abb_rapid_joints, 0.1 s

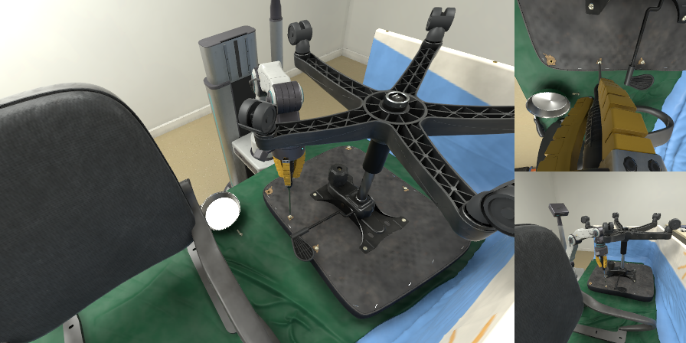R joints 25 25 54 94 -130, 471 -191 996, 11 -5 -99, 96 26 10, 16. Torso joints 262. Camera 837 -494 1549, -59 33 -74, 56 82 -9
MoveAbsJ [25.0,24.6,53.9,94.3,-129.8], vmax, fine, tool0;
g_MoveTo 15.9;
Set_torso [262.4];

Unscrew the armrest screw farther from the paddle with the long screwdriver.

MoveAbsJ [24.9,24.9,53.2,95.1,-102.5], vmax, fine, tool0;
g_MoveTo 4.3;
